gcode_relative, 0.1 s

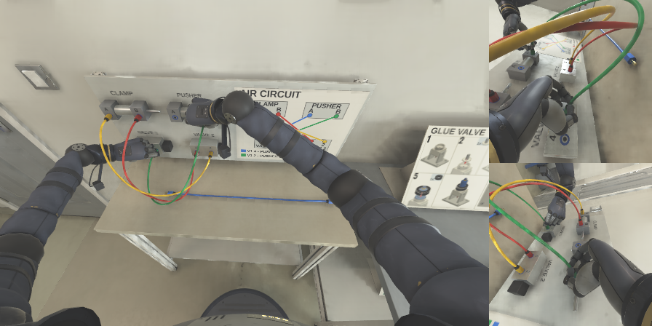R 603 142 263, 65 8 -76, 4 99 14, 0, tips 18 38 105, 19 51 106, 7 45 63, -10 43 56, -22 42 51. L 612 356 104, 63 -29 -72, 4 94 -34, 0, tips 18 -36 104, 20 -52 106, 6 -45 63, -10 -43 56, -22 -42 51. Base. Camera 116 2 652, 64 1 -76, 2 -100 0

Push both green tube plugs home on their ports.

T1 G91 G1 X-6.3 Y0.1 Z1.0
T2 G91 G1 X-6.5 Y0.3 Z1.2 A0.0 B0.0 C0.0 S0.5
M100 (base) 0.5 0.0 -0.1
